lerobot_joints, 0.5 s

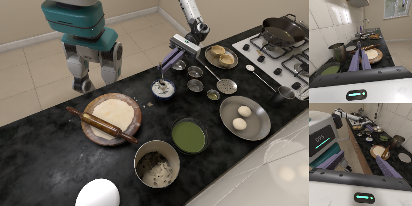R joints 91 35 -59 85 -43 89 -43, 407 -26 379, -34 77 -54, 93 34 -10, 128. L joints 96 130 -110 98 -8 58 -102, 328 531 200, 86 -48 -17, -49 -87 0, 10. Torso joints 385. Camera 808 576 671, -55 -7 -83, -23 97 7
{"right_j1.pos": 91.0, "right_j2.pos": 35.1, "right_j3.pos": -59.0, "right_j4.pos": 84.8, "right_j5.pos": -42.8, "right_j6.pos": 88.7, "right_j7.pos": -43.3, "right_grip.pos": 100, "left_j1.pos": 95.6, "left_j2.pos": 130.0, "left_j3.pos": -110.1, "left_j4.pos": 98.1, "left_j5.pos": -8.3, "left_j6.pos": 58.4, "left_j7.pos": -101.7, "left_grip.pos": 8, "t1.pos": 384.6}

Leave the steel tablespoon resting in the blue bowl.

{"right_j1.pos": 91.3, "right_j2.pos": 34.9, "right_j3.pos": -58.9, "right_j4.pos": 84.5, "right_j5.pos": -42.8, "right_j6.pos": 88.9, "right_j7.pos": -43.2, "right_grip.pos": 100, "left_j1.pos": 107.8, "left_j2.pos": 133.2, "left_j3.pos": -120.1, "left_j4.pos": 89.5, "left_j5.pos": -2.2, "left_j6.pos": 70.1, "left_j7.pos": -109.2, "left_grip.pos": 0, "t1.pos": 382.3}
